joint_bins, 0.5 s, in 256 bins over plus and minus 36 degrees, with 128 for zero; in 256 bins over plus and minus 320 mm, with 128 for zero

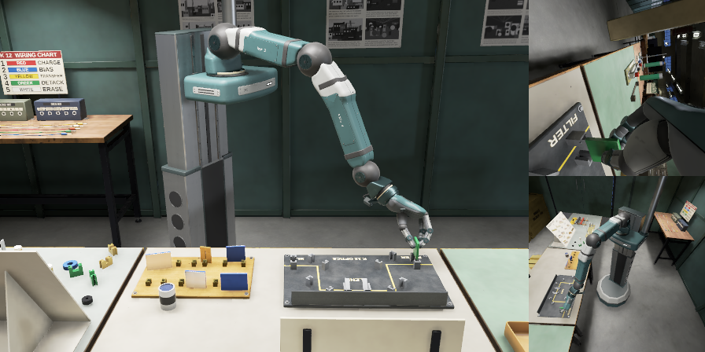R joints 4 90 65 -30 -49, 748 -59 75, 39 -48 -79, 83 55 8, 2, tips 16 37 124, 21 54 126, 4 54 125. Torso joints 862. Base. Camera 1091 -1261 728, -54 76 -35, 82 57 -2

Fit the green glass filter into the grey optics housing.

128 138 117 128 128 0 128 128 128 128 128 128 128 128 128 128 128 128 128
